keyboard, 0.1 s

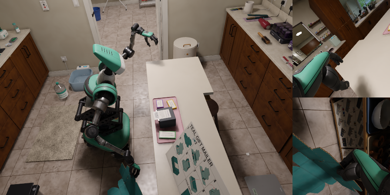R -247 1609 775, -26 76 -60, 75 55 36, 0, tips 15 38 124, 21 50 125, 4 50 124, -13 50 121, -28 49 109. L -17 925 1681, 37 91 -19, -81 42 40, 63, tips 14 -8 124, 24 -86 125, 6 -85 125, -10 -40 66, -21 -39 60. Base. Camera 2007, -6 68 73, 100 8 0

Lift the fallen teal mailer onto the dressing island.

R> d1 r5
